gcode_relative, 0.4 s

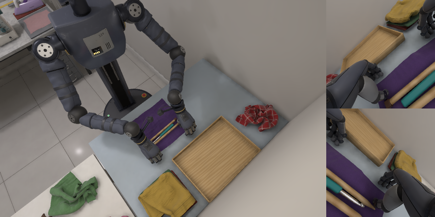R 635 -38 815, 2 0 -100, 97 25 2, 40, tips 15 19 124, 21 74 125, 4 75 125, -12 75 121, -27 76 109. L 611 170 816, 2 0 -100, -100 -2 -2, 40, tips 15 -19 124, 21 -74 125, 4 -75 125, -13 -75 122, -28 -77 109. Base. Camera 939 -85 1835, -44 20 -88, 53 84 -8

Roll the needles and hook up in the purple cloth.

T1 G91 G1 X-1.6 Y-0.2 Z-2.0 A0.0 B0.0 C0.0 S35.1
T1 M100 (thumb) 0.1 4.8 -0.2
T1 M100 (index) 0.0 -4.1 0.0
T1 M100 (middle) 0.0 -4.1 0.0
T1 M100 (ring) 0.0 -4.1 0.0
T1 M100 (little) -0.1 -3.2 0.0
T2 G91 G1 X-1.0 Y-0.5 Z-2.0 A0.0 B0.0 C0.0 S35.5
T2 M100 (thumb) -0.3 -4.3 -0.1
T2 M100 (index) 0.5 4.2 -0.2
T2 M100 (middle) 0.0 4.4 -0.1
T2 M100 (ring) 0.0 4.9 0.0
T2 M100 (little) -0.1 3.8 0.0
